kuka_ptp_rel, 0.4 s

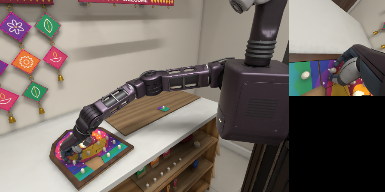R joints 84 -5 -102 52 64 -52 51, 621 131 788, -2 -2 -100, 95 32 -2, 12, tips 12 22 104, 13 56 105, 5 37 62, -8 34 55, -18 33 50. Torso joints 553. Base. Camera 239 533 1255, 23 -89 -40, -97 -24 -3

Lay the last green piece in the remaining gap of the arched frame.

PTP_REL {A1 0.55, A2 5.01, A3 5.21, A4 9.81, A5 -7.40, A6 -3.44, A7 4.82}
GRIP(14.8)
SET_thumb({thumb_x 0.0, thumb_y -1.1, thumb_z 0.0})
SET_index({index_x 0.0, index_y 1.1, index_z 0.0})
